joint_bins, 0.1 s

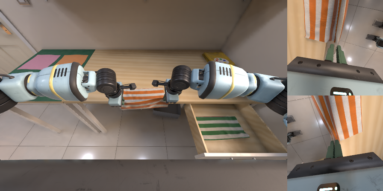R joints 109 36 -94 108 68 -76 -15, 519 -125 860, 26 7 -96, 97 0 26, 2. L joints 112 36 -97 112 70 -76 -11, 497 120 860, 24 -7 -97, -97 0 -24, 10. Torso joints 403. Base. Head 0 52. Camera 191 0 1302, 62 0 -78, 0 -100 0

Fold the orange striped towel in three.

128 126 128 121 131 128 123 0 128 127 128 122 131 129 123 13 128 128 128 128 128 128
